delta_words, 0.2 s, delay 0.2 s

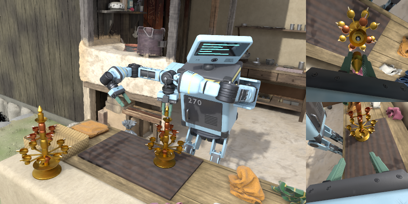R -151 578 1536, 65 68 -34, -47 0 -88, 68. L 103 540 1301, 0 100 -1, 93 0 -37, 26. Base. Camera 900, 2 34 94, 100 -5 0

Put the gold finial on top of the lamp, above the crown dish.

R right 0 tipaway 0 L right 9 down 7 away 38 ccw 9 close 26 B500500500
